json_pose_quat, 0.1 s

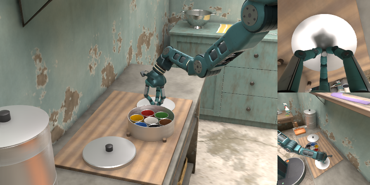R 575 -181 34, 0 0 -100, -67 -74 0, 15, tips 0 -14 153, 14 8 153, -15 8 153. Base. Camera -213 1035 758, 53 -73 -42, -81 -59 -1
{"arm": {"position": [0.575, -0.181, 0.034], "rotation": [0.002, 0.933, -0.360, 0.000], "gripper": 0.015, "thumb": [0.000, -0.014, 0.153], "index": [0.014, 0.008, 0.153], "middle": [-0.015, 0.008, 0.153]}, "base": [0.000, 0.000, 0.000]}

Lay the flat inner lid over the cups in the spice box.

{"arm": {"gripper": 0.000, "thumb": [0.000, 0.005, 0.142], "index": [-0.010, -0.006, 0.136], "middle": [0.009, -0.006, 0.136]}}
